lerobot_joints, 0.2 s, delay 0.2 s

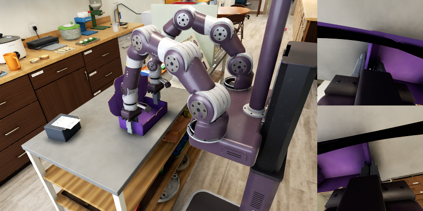R joints -12 35 24 92 0 28 12, 457 -108 55, -1 0 -100, 0 -100 0, 8. L joints -12 42 23 91 -9 24 20, 459 117 17, 0 6 -100, 0 -100 -6, 30. Torso joints 760. Base. Camera -114 739 673, 47 -71 -53, -85 -53 -5
{"right_j1.pos": -11.7, "right_j2.pos": 35.3, "right_j3.pos": 24.3, "right_j4.pos": 92.3, "right_j5.pos": -0.5, "right_j6.pos": 28.2, "right_j7.pos": 12.1, "right_grip.pos": 9, "left_j1.pos": -12.3, "left_j2.pos": 42.2, "left_j3.pos": 23.1, "left_j4.pos": 91.3, "left_j5.pos": -8.9, "left_j6.pos": 24.1, "left_j7.pos": 20.4, "left_grip.pos": 32, "t1.pos": 759.6, "forward.pos": 0.0, "left.pos": 0.0, "turn_left.pos": 0.0}

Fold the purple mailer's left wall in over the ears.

{"right_j1.pos": -11.7, "right_j2.pos": 35.3, "right_j3.pos": 24.3, "right_j4.pos": 92.4, "right_j5.pos": -2.7, "right_j6.pos": 28.7, "right_j7.pos": 14.0, "right_grip.pos": 0, "left_j1.pos": -9.9, "left_j2.pos": 42.5, "left_j3.pos": 23.0, "left_j4.pos": 91.8, "left_j5.pos": -1.4, "left_j6.pos": 22.8, "left_j7.pos": 11.1, "left_grip.pos": 25, "t1.pos": 759.7, "forward.pos": 0.0, "left.pos": 0.1, "turn_left.pos": 0.0}
